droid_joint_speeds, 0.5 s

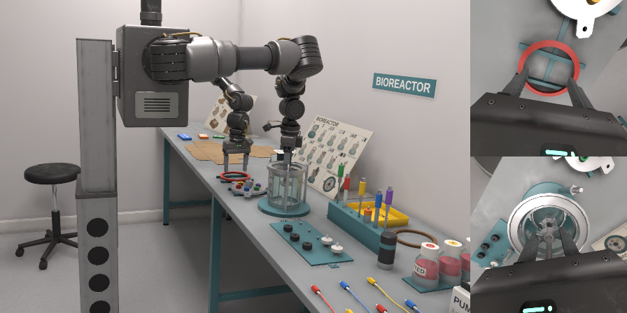R joints 96 -2 -117 83 -64 9 26, 521 -13 153, 0 1 -100, 50 86 1, 41. L joints 86 45 -124 103 -54 -11 61, 450 351 49, 0 0 -100, -99 -10 0, 76. Torso joints 806. Base. Camera -116 -1385 552, 30 92 -24, 95 -30 5

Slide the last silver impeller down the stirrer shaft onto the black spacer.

[0.00, 0.00, 0.00, -0.01, 0.00, 0.00, -0.01, 0.55, 0.00, 0.00, 0.00, -0.01, 0.00, 0.00, 0.00, 0.31, 0.001, 0.000, 0.000, 0.000]
